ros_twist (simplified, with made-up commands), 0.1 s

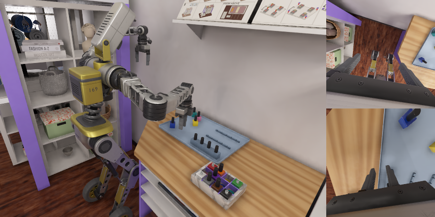R 250 -431 107, 0 -1 -100, 96 27 -1, 30. L 391 101 334, 0 0 -100, 0 -100 0, 110. Base. Camera -452 -981 628, 64 64 -43, 72 -69 5

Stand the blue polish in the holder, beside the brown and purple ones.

right_twist: {linear: {x: 0.119, y: 0.213, z: -0.014}, angular: {x: -0.03, y: 0.01, z: 0.10}}
right_gripper: {position: 0.030}
left_twist: {linear: {x: 0.000, y: 0.000, z: 0.000}, angular: {x: 0.00, y: 0.00, z: 0.00}}
left_gripper: {position: 0.110}
cmd_vel: {linear: {x: 0.000, y: 0.000}, angular: {z: 0.00}}
